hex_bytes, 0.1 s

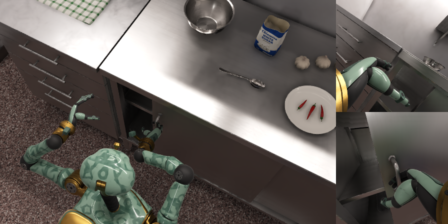R -48 1489 704, -32 61 72, 91 0 41, 39, tips 13 13 104, 18 64 106, 3 65 105. L -258 1299 695, 94 10 33, 32 8 -94, 81, tips 13 10 103, 18 -89 104, 3 -89 105. Camera 2114, 2 89 46, 100 -2 0

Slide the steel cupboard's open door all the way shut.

88B7528CF8BB82077887E8008008008008008008008008007FE7FD803800800800000800800800800800800800800800
